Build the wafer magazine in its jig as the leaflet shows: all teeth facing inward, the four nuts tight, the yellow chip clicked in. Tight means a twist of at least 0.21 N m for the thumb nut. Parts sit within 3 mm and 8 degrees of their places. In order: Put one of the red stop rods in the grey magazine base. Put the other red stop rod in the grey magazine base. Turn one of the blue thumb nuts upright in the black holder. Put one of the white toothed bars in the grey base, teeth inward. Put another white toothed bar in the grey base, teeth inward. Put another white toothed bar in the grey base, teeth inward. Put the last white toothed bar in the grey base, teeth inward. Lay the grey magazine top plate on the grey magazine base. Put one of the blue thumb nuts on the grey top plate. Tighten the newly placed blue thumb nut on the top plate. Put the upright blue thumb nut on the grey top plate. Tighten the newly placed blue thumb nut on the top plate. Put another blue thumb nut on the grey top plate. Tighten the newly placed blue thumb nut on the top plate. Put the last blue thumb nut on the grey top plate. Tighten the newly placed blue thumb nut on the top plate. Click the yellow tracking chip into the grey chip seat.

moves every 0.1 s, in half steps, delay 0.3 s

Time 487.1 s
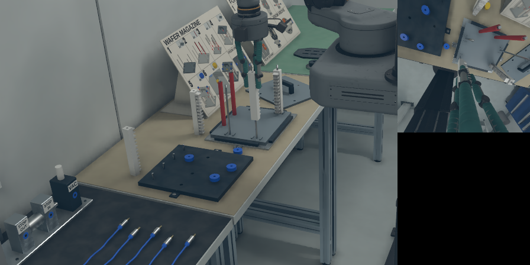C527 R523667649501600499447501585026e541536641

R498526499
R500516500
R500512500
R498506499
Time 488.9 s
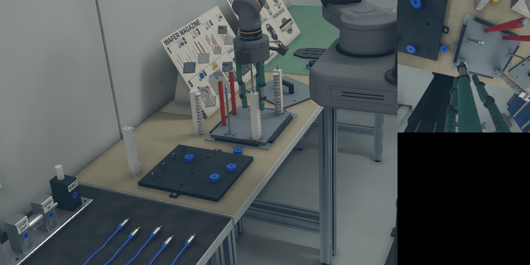C527 R523681649500600499447501585046e533549646

R498488499
R498472499
R500448500e537456486
R497426498e568446475
R480420494500502500500e569454470
R456428484500504500503e539470468
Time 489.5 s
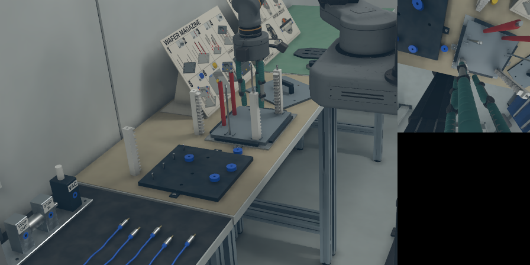C527 R523678649500600499447501585046e534546646

R426454474499506497500
R404478468499506497500
R398492466500504500500
R401496465502504501500
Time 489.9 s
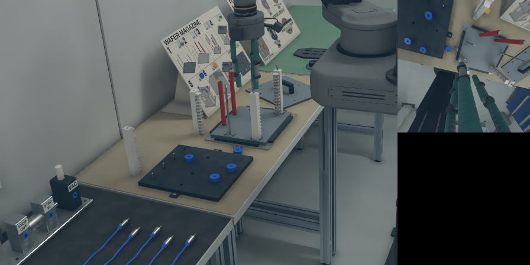C527 R519662647499600499449500586047e546537639

R401500465502504501500
R399504464500504500503
R398506466499504502500
R398506466501504503504
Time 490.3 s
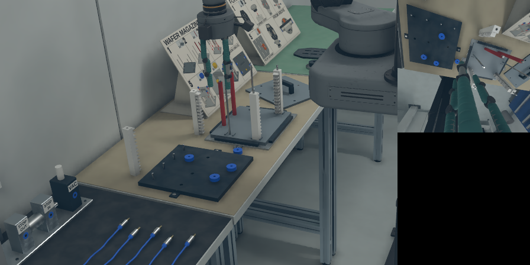C527 R497659640501600499452501588049e534539634

R401504465501504503500
R402504464501504503500
R401508465501504503500
R402512468502504501503
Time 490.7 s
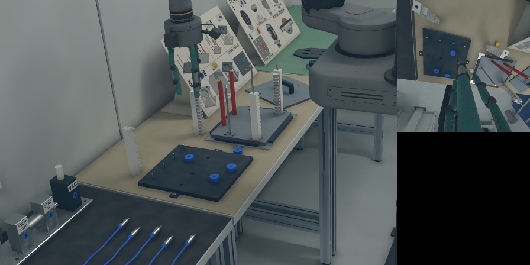C527 R475660633501600499455502589054e518547629

R402516468502506501500
R403520467
R412528470502504504500
R426536474502504504500
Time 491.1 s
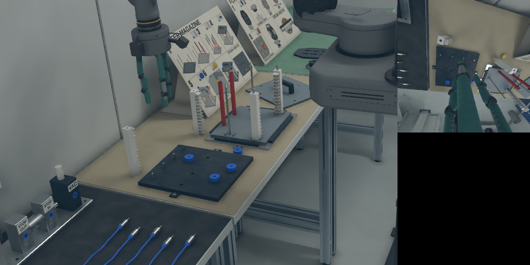C527 R454661625502600499458502591057e503557622

R455536485
R482530495501502503500
R495516504
R499504502
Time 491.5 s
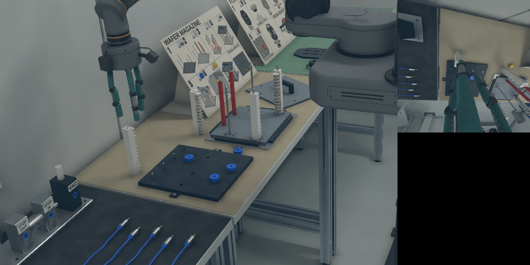C527 R435667618502600500461501592057e489572615

hold
hold
R498514499
R500530500499500502491
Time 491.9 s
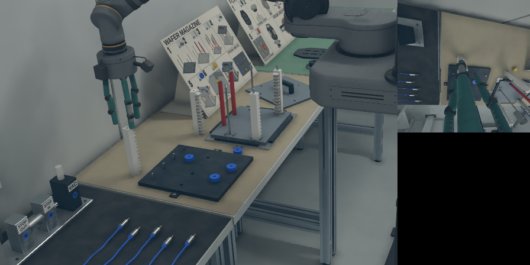C527 R433672618501600500462500592057e487576614

R500548500
R500558500500498500487
R498552499
R498538499500500500500
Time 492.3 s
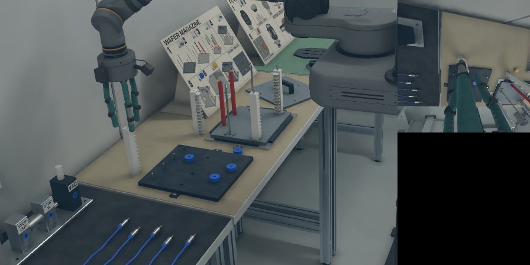C527 R433675617500600500462500592057e487577614

R500518500
hold
hold
R500498500500500500460
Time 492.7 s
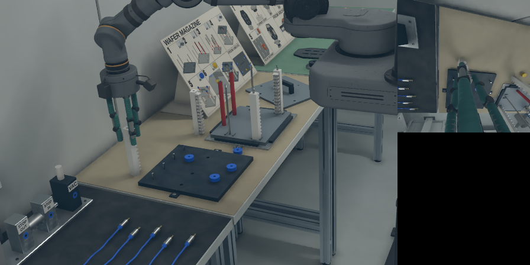C527 R433685617501600500461501592044e485584614

R500500500500500500460
R499500502500500500460
R500500500500500500460
hold
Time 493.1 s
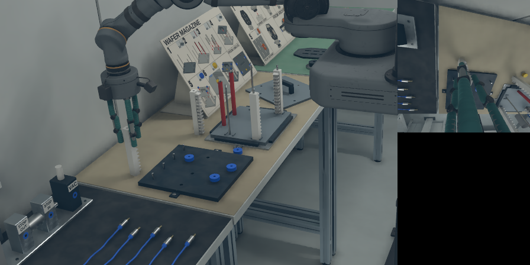C527 R433686617501600500461501592044e485585614

hold
hold
hold
hold
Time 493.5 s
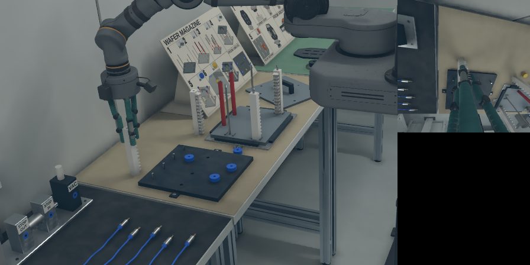C527 R433686617501600500461501592027e485585614

hold
R500488500
R502472501
R515452510500498500500
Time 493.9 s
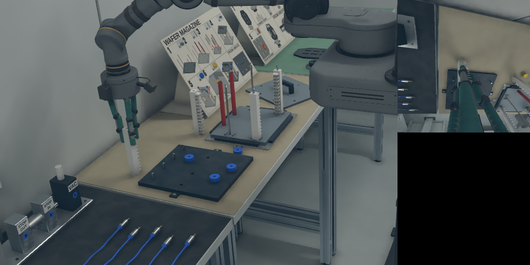C527 R433686617501600500461501592026e485585614

R532436520
R552430531500496500500
R565432539498496499500
R572438543499496497500
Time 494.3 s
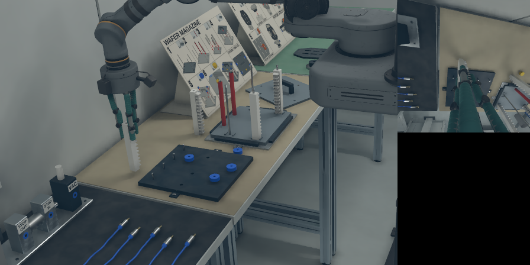C527 R434680618500600500461500592026e486579615

R575442543499496497500e566438537
R577444542499496497500e567442536
R578446545498496496500
R577448547499496497500
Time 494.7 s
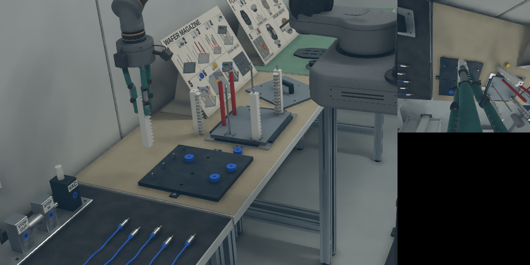C527 R447666626499600500458500591026e498562622

R577450547499496497500
R578450545499496497500
R580448546
R579450548499496497500
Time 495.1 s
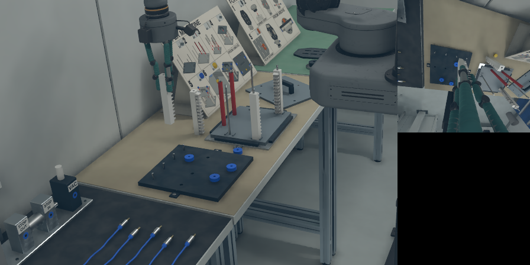C527 R463654636499600500455500589026e514549629

R579452548499496497500
R580456549499496497500
R582462550499496497500
R577476547499496497500
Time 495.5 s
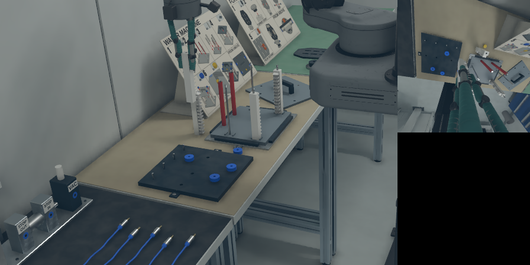C527 R480643645499600500453500588026e530539634

R569492541501496498500
R543510525501496498500
R517520511
R502516501
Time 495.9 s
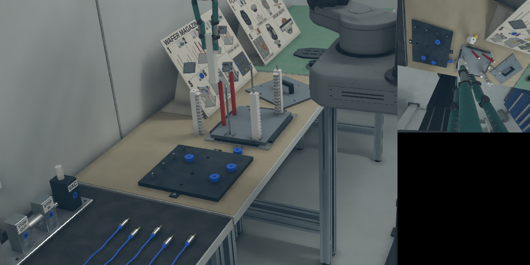C527 R497635656499600499450501587026e546533637

hold
hold
hold
hold
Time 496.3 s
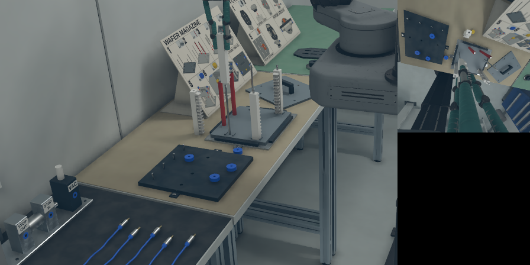C527 R503638659500600499448501586026e549533639

R500504500
R500508500497498501500
R500510500
R500510500
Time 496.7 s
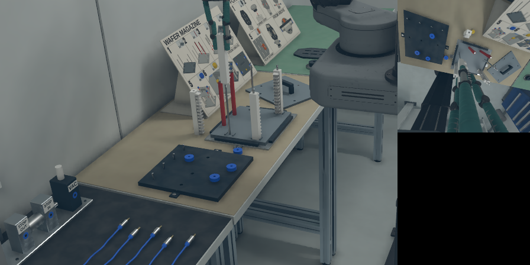C527 R503638659500600500448500586026e549533639

R501510498
R500512500
R500512500
R500510500
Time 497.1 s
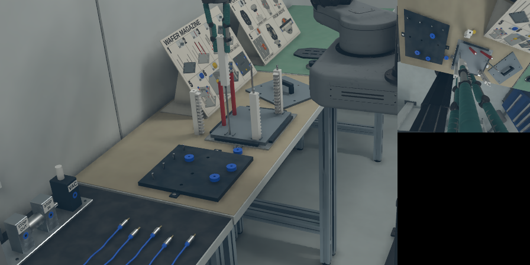C527 R503640659500600498448501585026e548534640

R500500500
hold
hold
hold
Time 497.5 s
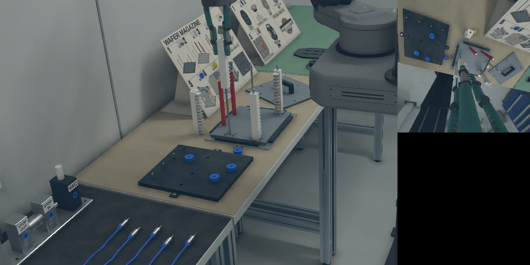C527 R503642659500600498448501585026e547534640

hold
hold
R499500502
R500502504
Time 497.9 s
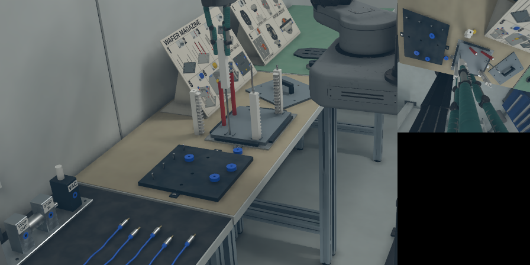C527 R503642659500600498448501585026e547534640

R500502504
hold
R500500500
R501502498
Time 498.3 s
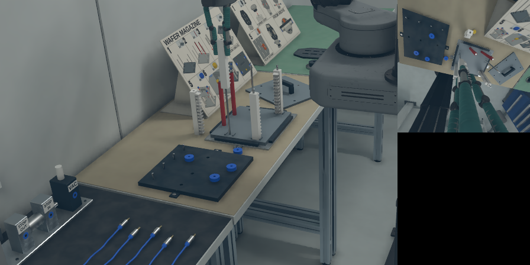C527 R503642659500600498448502585026e547534641

hold
hold
hold
R500510500
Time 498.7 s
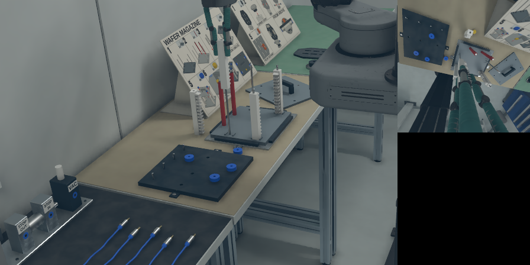C527 R503643659500600498448501585026e547534641

R500526500
R498548499
R498564499
R500572500
R500574500
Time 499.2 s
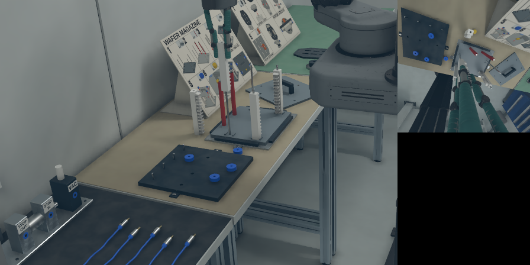C527 R503645659500600498448501585026e546535641

R500574500
R500574500
R500570500
R500564500
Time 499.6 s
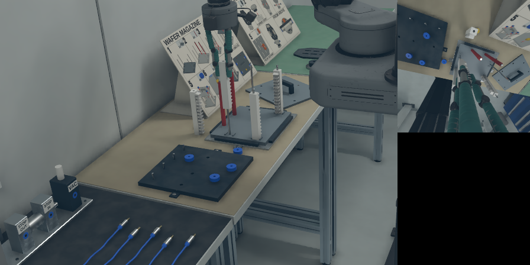C527 R503661659500600498448502585026e537541645

R498546499
R498528499
R498516499
R500514500
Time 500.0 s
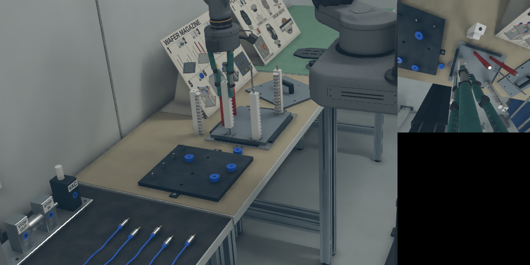C527 R503676659500600498448501585026e529550649

hold
hold
R500502500500500500519
hold
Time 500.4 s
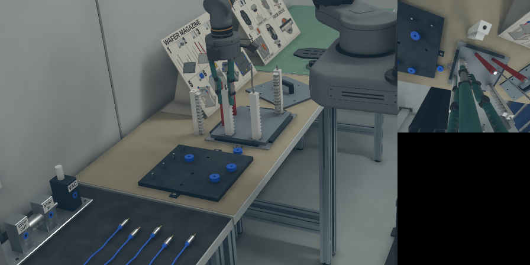C527 R503681659500600499448501585026e526554650

hold
hold
hold
hold
